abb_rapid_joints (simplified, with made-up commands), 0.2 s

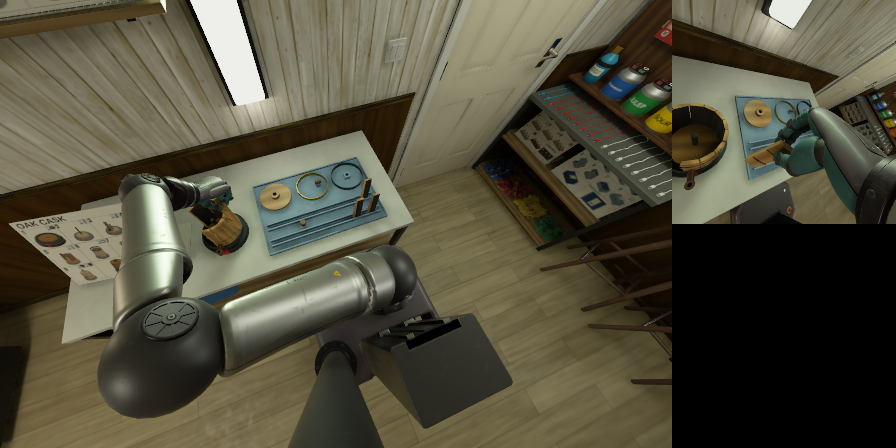R joints -94 55 -66 90 16 57 76, 440 335 341, -3 1 -100, 75 -66 -3, 7, tips 15 34 124, 23 57 125, 7 56 125, -10 43 56, -22 41 51. Torso joints 874. Base. Camera -1 136 918, 41 -15 -90, -35 -94 0
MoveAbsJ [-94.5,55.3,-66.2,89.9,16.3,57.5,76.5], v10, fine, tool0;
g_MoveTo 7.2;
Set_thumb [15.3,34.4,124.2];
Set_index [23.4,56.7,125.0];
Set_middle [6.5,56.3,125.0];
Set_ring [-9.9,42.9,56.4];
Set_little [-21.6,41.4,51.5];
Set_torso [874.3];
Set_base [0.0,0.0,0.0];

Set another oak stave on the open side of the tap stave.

MoveAbsJ [-94.5,54.6,-65.4,89.2,15.9,55.8,74.4], v60, fine, tool0;
g_MoveTo 0.0;
Set_thumb [15.8,41.8,122.0];
Set_index [22.7,53.9,124.0];
Set_middle [6.0,52.4,124.0];
Set_ring [-10.1,43.2,56.2];
Set_little [-21.2,41.4,51.5];
